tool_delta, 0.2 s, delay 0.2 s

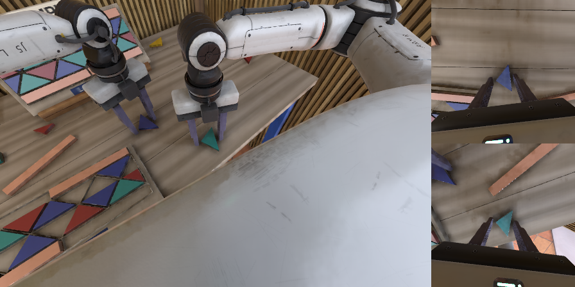R -21 395 259, 0 100 0, 97 0 26, 58. L -217 396 313, 0 100 0, 61 1 79, 58. Base. Camera 1265, 0 86 52, 100 0 0

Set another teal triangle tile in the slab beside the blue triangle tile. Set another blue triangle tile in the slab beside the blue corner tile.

R500500500500500500472 L500500500500500500473 B500500500
